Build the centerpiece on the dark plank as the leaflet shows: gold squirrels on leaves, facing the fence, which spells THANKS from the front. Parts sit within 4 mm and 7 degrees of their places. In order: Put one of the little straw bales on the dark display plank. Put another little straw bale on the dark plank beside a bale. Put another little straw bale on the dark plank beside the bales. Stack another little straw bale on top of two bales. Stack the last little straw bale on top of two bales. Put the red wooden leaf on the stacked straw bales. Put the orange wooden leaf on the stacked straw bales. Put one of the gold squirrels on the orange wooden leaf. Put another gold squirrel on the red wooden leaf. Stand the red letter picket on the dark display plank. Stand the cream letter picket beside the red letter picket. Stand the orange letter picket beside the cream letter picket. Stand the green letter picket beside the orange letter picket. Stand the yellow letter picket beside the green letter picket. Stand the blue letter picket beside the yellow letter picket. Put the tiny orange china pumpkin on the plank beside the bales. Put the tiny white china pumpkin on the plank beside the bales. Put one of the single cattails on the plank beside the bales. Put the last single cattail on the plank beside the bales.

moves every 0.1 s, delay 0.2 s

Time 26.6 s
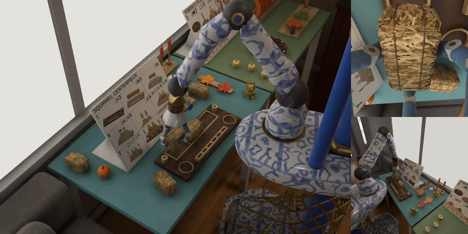C544 R491805533491599491540495408059t500462646i533518646m468518646e541676550

R501510501
hold
R501500500
hold
R500500500
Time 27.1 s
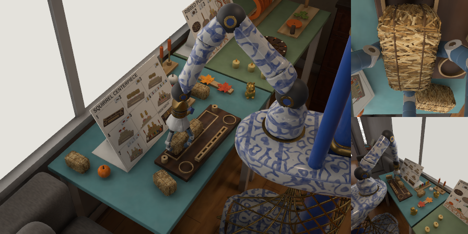C544 R492810534491599490542495409059t500462646i533518646m468518646e538679551

R499504499501500501500
R499508500502501502500
R500509500
R501508500
R500505500
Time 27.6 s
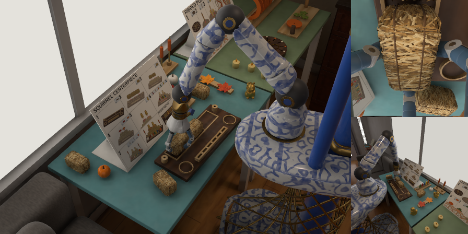C544 R491813534490599492541497409059t500462646i533518646m468518646e536680549

Rt500506499i492495498m506496499
Rt500502500i497498500m502499500
Rt500499500i501500500m499500500
R500500500t500499500i501501500m499501500
Rt500498500i502501500m498501500
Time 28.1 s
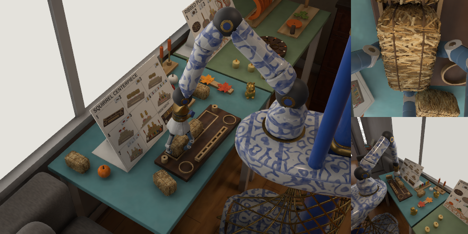C544 R491815534489599492541497409060t500461646i533519646m467518646e535681549

Rt500498500i502501500m498502500
Rt500495500i505503500m495503500
hold
Rm496502500
hold
hold
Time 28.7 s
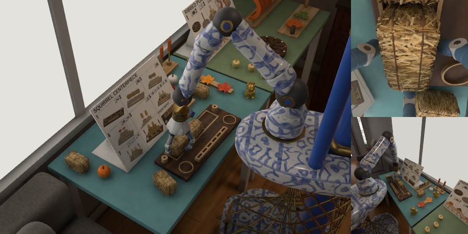C544 R491815534489599492541497409073t500455646i539522646m462522646e535681548

hold
R500493500
R500486500t500501500i498499500m501500500
R500481500t500504500i495498500m505498500
R500479501t500501500i498500500m501500500
R501475505500501499500t500503500i496498500m504498500
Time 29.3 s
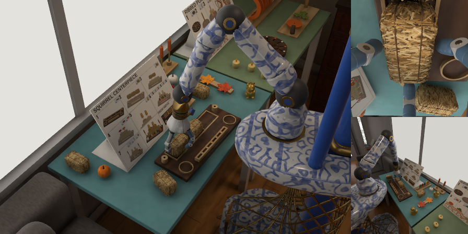C544 R491808534489599492541497409070t500457646i537521646m463521646e538677549

R503471512499503499500t500499500i501501500m499500500
R506473526499508499500
R510480540499514498500i502501500
R512489547499518497500
R512496549499520496500
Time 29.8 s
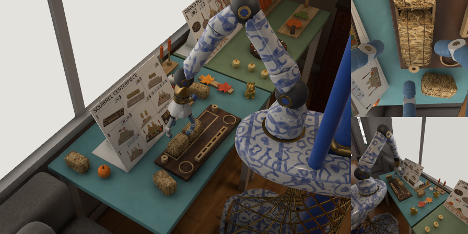C544 R494796545490599493529496404070t500457646i537522646m463521646e551670554

R511500550500523496500
R512501550500524496500
R513500550500525497500
R513500551501526497500e502503508
R512500550501527496500
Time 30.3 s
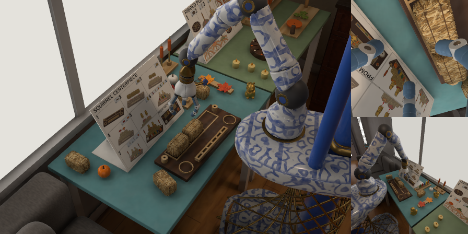C544 R501795573493600495485494401070t500457646i537522646m463521646e556671562

R511500549501527497500
R512500550501526497500
R513499550502525497500
R512500550502524498500
R512501550502523498500
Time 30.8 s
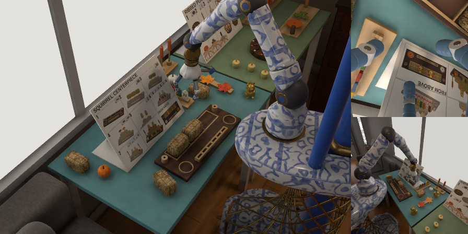C544 R508795601498600498438497421070t500457646i537522646m463521646e556675568

R512506549502520498500
R512513546502517499500
R510523537501513499500
R506530525501508499500
R503527513501504500500
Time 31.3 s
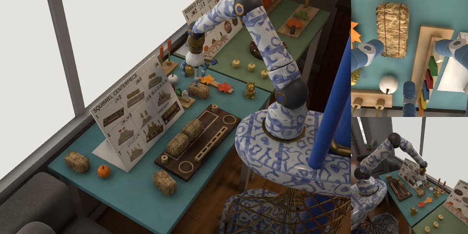C544 R515800627500600500414501448070t500457646i537522646m463521646e555685579

R501519505
R500510500
hold
R500501499501500500500
R500500500
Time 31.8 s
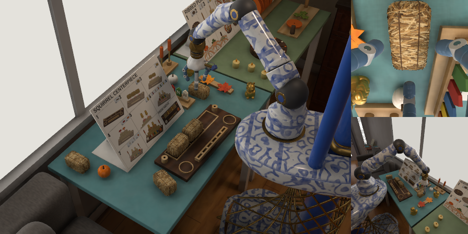C544 R515809630501600501413501451070t500457646i537522646m463521646e553691584

hold
hold
hold
R501506500
R502513499
R502517499
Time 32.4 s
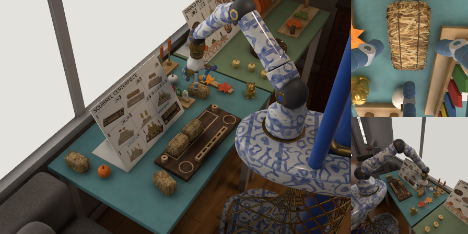C544 R516810630501600502413501452070t500457646i537522646m463521646e552692584

R501517500
R500515500
R500511500
R500506500
hold
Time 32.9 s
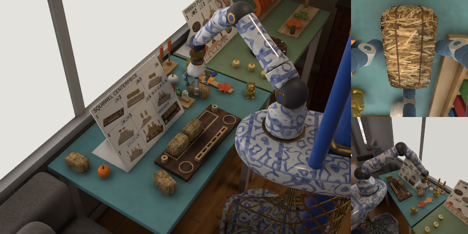C544 R516819630501600502413501451070t500457646i537522646m463521646e551697586

hold
Rt500502500i498499500m502499500
Rt500508500i493496500m507496500
Rt500512500i490494500m510494500
Rt500508500i493496500m507496500
Rt500502499i496497499m504498499
Rt500505498i492495497m508496497
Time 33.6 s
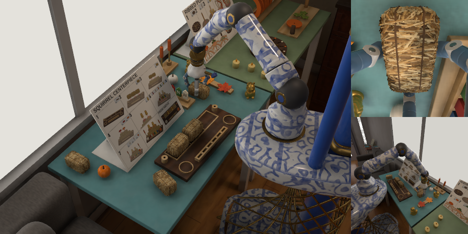C544 R516819630501600502413501451060t500462647i533520647m467519647e551697586

Rt500508497i489493496m511494496
R501497500m510494497
R500494500
R500492500m509495498
R500490499
R500490499
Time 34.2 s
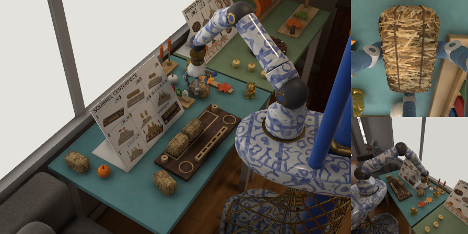C544 R516817630500600502413501451059t500462646i533519646m468518646e551696586

R500492500
R500496500
hold
hold
R500490499
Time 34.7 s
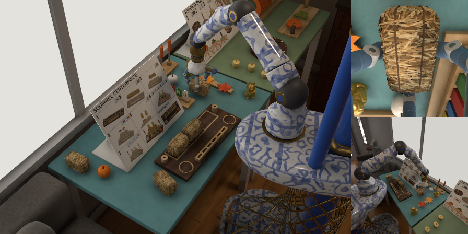C544 R516814630501600502413501451059t500462646i533519646m468518646e552694585

R501481496500503500500
R504475485500511500500
R506475474499520500500
R507481469499527500500
R508490468500531500500
